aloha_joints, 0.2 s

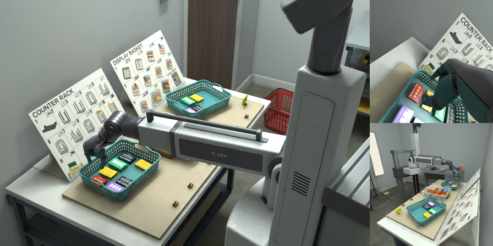R joints -16 85 97 -6 -50 11, 705 192 115, -2 0 -100, 99 14 -2, 22, tips 15 19 122, 15 76 123, 7 36 87, -9 32 78, -18 32 70. Torso joints 704. Base. Camera -341 934 1139, 53 -63 -56, -76 -65 1
[-0.284, 1.490, 0.097, -0.111, -0.875, 0.192, 0.23, 0.015, 0.019, 0.122, 0.015, 0.076, 0.123, 0.007, 0.036, 0.087, -0.009, 0.032, 0.078, -0.018, 0.032, 0.070, 0.704, 0.000, 0.000, 0.000]

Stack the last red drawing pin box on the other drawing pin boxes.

[-0.284, 1.471, 0.098, -0.113, -0.856, 0.195, 0.32, 0.015, 0.012, 0.122, 0.015, 0.082, 0.123, 0.006, 0.036, 0.086, -0.009, 0.032, 0.078, -0.018, 0.033, 0.071, 0.704, 0.000, 0.000, 0.000]
